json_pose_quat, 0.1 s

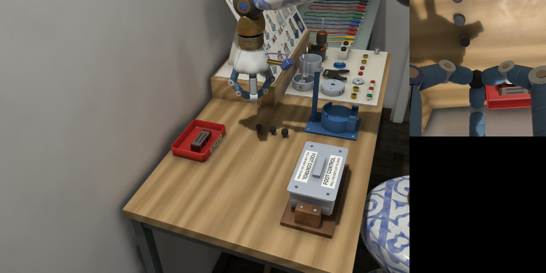R 531 -61 118, 1 -1 -100, 60 80 0, 12, tips 0 -15 132, 11 7 132, -13 6 132. Base. Camera 235 748 638, 39 -71 -59, -90 -42 -10
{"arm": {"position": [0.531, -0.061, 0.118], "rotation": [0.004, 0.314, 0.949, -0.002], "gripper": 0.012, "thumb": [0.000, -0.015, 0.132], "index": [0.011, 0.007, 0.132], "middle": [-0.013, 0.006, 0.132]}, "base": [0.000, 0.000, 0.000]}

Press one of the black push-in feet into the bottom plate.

{"arm": {"position": [0.502, -0.033, 0.146], "rotation": [0.003, 0.341, 0.940, 0.000], "gripper": 0.000, "thumb": [0.000, 0.000, 0.121], "index": [-0.009, -0.005, 0.114], "middle": [0.007, -0.005, 0.114]}}
